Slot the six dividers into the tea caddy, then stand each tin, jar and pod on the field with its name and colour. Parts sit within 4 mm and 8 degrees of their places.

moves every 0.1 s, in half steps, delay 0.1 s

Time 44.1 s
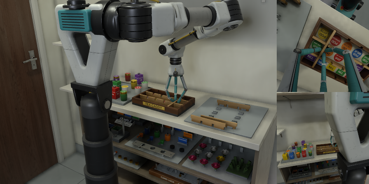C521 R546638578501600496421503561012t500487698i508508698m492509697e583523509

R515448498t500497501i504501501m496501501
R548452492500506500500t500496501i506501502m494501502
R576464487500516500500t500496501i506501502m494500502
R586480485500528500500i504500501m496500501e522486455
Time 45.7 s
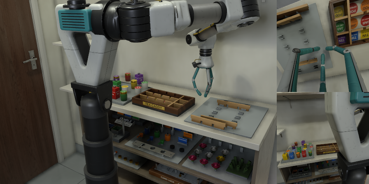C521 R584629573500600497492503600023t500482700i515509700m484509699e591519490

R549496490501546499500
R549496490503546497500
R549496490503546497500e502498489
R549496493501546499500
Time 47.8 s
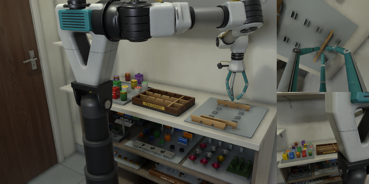C521 R619633567500600499557500582023t500482700i515509700m484509699e592523487

R499524499e500526503
R499524499e498516509
R496522499500500500500e496516513
R496516499t500503500i497498500m502499500
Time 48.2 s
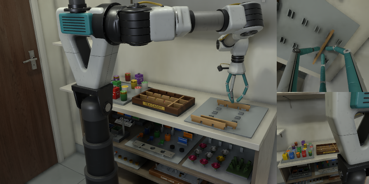C521 R619637567500600500558500581023t500482700i515509700m484509699e592526487

R496510499t500505500i495497500m504498500
R497504500t500505500
R497500500t500505500i496497500m504498500
Rt500504500m504498500
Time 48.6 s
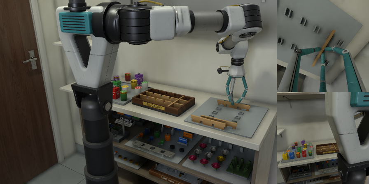C521 R619639567500600500558500581014t500487700i511506700m488507699e592527487

Rt500513495i483490492m516490493
Rt500527487i467480481m532481482
Rt500530485i466478479m531480481
R497494500t500526488i476481486m523483487
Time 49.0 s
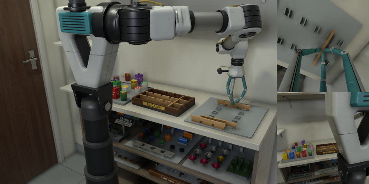C521 R619640567500600500558500581002t500490698i504505697m496505697e592527487

R497484500t500528487i473478483m526480484
R496468499t500530486i470476481m529477482
R493450499t500531485i469475479m529477481
R486438501
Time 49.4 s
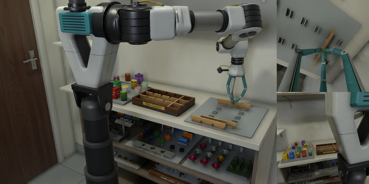C521 R619637567500600500558500581002t500491698i503505697m496505697e592525486

R462440506500498500500t500530486i470474480m529476482
R431452514500494500500
R409468521500482500500e497478506
R401480521499472499500i471473480m528476482e496484513
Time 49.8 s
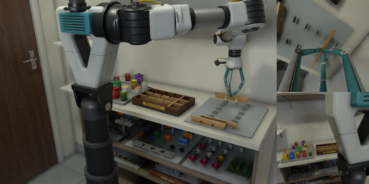C521 R611627569500600501556499583002t500490698i503505697m496505697e593521484

R408488519497462500500
R420492517499458501500
R431496514500456503500
R437496511501456501500e496498513
